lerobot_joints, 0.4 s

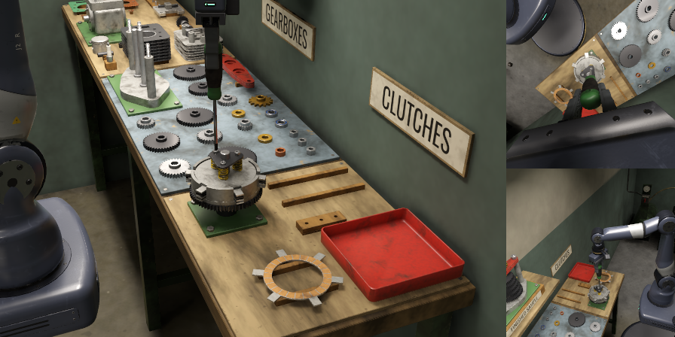R joints -18 15 83 -1 84 -140, 430 119 310, -1 -1 -100, 37 93 -2, 31. Torso joints 478. Base. Camera 83 -880 715, 33 79 -51, 92 -39 0
{"j1.pos": -18.1, "j2.pos": 14.7, "j3.pos": 82.6, "j4.pos": -0.6, "j5.pos": 83.7, "j6.pos": -140.0, "grip.pos": 28, "t1.pos": 478.1, "forward.pos": 0.0, "left.pos": 0.0, "turn_left.pos": 0.0}

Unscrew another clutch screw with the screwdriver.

{"j1.pos": -18.0, "j2.pos": 14.3, "j3.pos": 82.2, "j4.pos": -0.3, "j5.pos": 83.8, "j6.pos": -125.5, "grip.pos": 19, "t1.pos": 477.8, "forward.pos": 0.0, "left.pos": 0.0, "turn_left.pos": 0.0}
